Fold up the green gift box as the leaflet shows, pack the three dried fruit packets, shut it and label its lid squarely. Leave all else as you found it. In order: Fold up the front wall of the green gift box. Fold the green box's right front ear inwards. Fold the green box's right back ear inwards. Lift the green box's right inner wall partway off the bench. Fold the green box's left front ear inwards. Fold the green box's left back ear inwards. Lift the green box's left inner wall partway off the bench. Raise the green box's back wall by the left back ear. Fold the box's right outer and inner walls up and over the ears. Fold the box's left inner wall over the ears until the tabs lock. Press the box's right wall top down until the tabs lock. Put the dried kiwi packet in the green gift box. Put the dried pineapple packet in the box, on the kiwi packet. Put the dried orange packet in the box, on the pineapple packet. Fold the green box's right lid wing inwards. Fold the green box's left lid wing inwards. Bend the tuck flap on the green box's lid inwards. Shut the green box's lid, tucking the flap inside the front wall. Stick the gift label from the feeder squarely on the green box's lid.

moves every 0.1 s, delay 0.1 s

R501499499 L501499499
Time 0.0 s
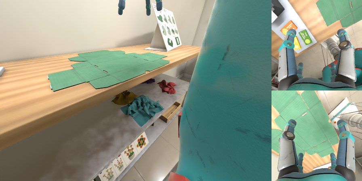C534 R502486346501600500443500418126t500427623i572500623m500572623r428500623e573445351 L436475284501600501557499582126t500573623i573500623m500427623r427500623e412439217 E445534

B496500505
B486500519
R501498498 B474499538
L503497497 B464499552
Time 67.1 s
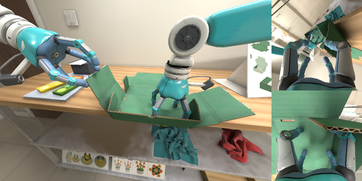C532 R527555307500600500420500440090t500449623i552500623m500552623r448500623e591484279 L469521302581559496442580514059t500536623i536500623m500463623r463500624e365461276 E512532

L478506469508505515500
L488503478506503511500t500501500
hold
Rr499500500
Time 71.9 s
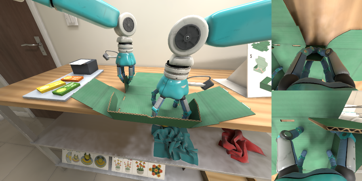C532 R526555307500600500420500440090t500449623i552500623m500552623r448500623e591484279 L491546346499600499441501581001t500506623i507500622m500492623r492500623e431468313 E512532

L499492487524500497500
R502507499i497500501 L499494485525500497500
L499496484525500496500
L499498483525501496500
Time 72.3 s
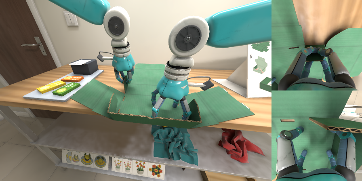C532 R526555307499600500421500439090t500449623i553500623m500552623r449500623e591484279 L490544342504593535439474575001t500506623i507500622m500492623r492500623e424459312 E512532

L499500481524501496500
L500502479521501497500
Ri496500502 L500504479512501498500
L499507478
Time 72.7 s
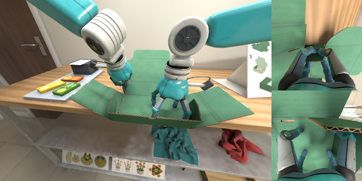C532 R527555307500600500421500439090t500449623i553500623m500552623r448500623e591484279 L489543337508579561438456565001t500506623i507500622m500492623r492500623e424460313 E512532

Ri495500502 L499509479494501500500
L499512480486501502500
L499514484479500503500m500530475r530500476
L499514488475500504500
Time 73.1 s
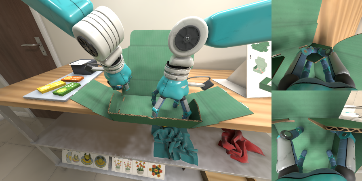C532 R527555307500600500421500439090t500449623i552500623m500552623r448500623e591485279 L488544330507586550439464570001t500506623i507500622m500492623r493500622e424460313 E512532

L499513494475501504500
Ri496500501 L500511497479501503500
L500510497493501501500
L500510495506501499500
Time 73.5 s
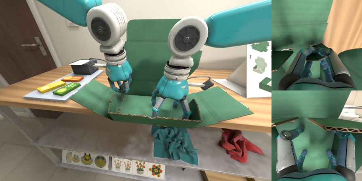C532 R527555307500600500421500439090t500449623i552500623m500552623r448500623e591484279 L488546328504595530440479577001t500506623i507500622m500492623r493500622e423459312 E512532

L500510495507501499500
hold
Rr500500501
hold
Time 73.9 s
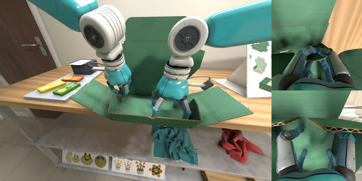C532 R527555307500600500421500439090t500449623i552500623m500552623r448500623e591485279 L488546327506592538439473575001t500506623i507500622m500492623r493500622e423460313 E512532

Rr501500500
L500508498501500501500e505503501
L500509497504500500500e507504501
Le503506501
